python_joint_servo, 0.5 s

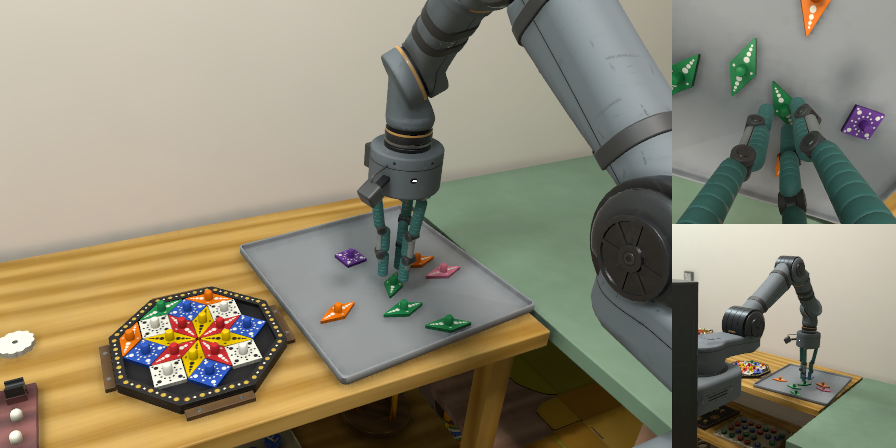R joints 8 -6 47 93 -12 47 3, 628 -32 41, 1 0 -100, 30 95 0, 22. Torso joints 762. Base. Camera -10 365 535, 79 -37 -49, -41 -91 3
arm.servo_j([0.133, -0.104, 0.816, 1.620, -0.209, 0.815, 0.058])
arm.gripper.move(0.022)
torso.move(0.762)
base.move(0.000, 0.000, 0.000)

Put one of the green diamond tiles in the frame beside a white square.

arm.servo_j([0.131, -0.102, 0.848, 1.616, -0.200, 0.782, 0.068])
arm.gripper.move(0.009)
